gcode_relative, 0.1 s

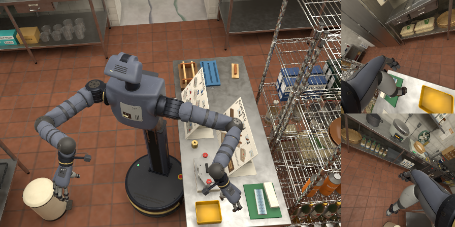R 608 -85 487, 0 0 -100, 100 0 0, 96, tips 15 -12 123, 21 106 124, 4 106 125, -13 107 122, -28 104 102. L 397 605 296, -1 0 -100, -42 -91 0, 61, tips 15 -9 124, 23 -84 126, 6 -84 125, -10 -40 67, -21 -39 60. Base. Camera 985 570 1758, -56 -22 -79, -31 95 -5

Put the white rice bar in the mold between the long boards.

T2 G91 G1 X-14.1 Y14.5 Z-10.0 A-0.1 B0.1 C3.2 S60.6
